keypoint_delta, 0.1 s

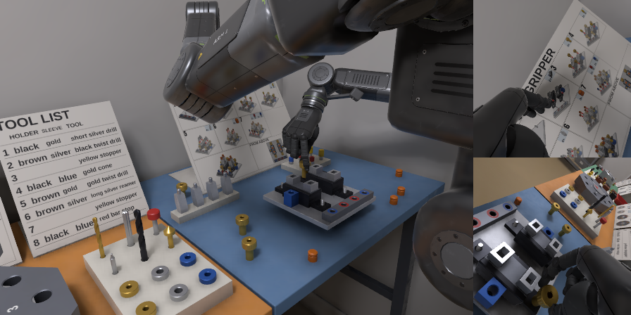R 159 333 816, -1 100 -1, -65 -1 -76, 2, tips 0 35 124, 29 59 125, 6 45 70, -10 42 62, -22 40 56. L -63 173 924, 0 100 0, 4 0 -100, 96, tips 15 12 123, 21 -106 124, 4 -106 125, -13 -107 122, -28 -104 102. Base. Camera 425, -2 36 93, 100 4 0

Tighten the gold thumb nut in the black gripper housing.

R501500500497500496503500503t515510499i493487496m500500500r500500500l500500500 L500500500t500500500i500500500m500500500r500500500l500500500 B500500500
